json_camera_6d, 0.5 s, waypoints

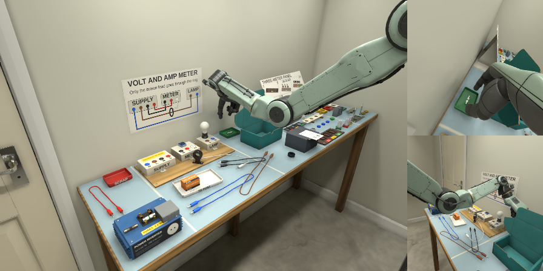R 117 -112 1255, -14 78 61, 78 -29 55, 27, tips 20 24 149, 20 88 150, 8 52 90, -13 48 80. Base. Camera 572, -2 -90 -43
{"arm": {"position": [0.117, -0.112, 1.255], "rotation": [-0.609, -0.552, 0.570, 0.782, -0.294, 0.550], "gripper": 0.027, "thumb": [0.020, 0.024, 0.149], "index": [0.020, 0.088, 0.150], "middle": [0.008, 0.052, 0.090], "ring": [-0.013, 0.048, 0.080]}, "base": [0.000, 0.000, 0.000]}

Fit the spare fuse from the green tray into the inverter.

{"arm": {"position": [0.147, -0.059, 1.309], "rotation": [-0.585, -0.532, 0.612, 0.804, -0.286, 0.521], "gripper": 0.027, "thumb": [0.020, 0.024, 0.149], "index": [0.020, 0.089, 0.150], "middle": [0.007, 0.052, 0.089], "ring": [-0.014, 0.048, 0.080]}, "base": [0.000, 0.000, 0.000]}
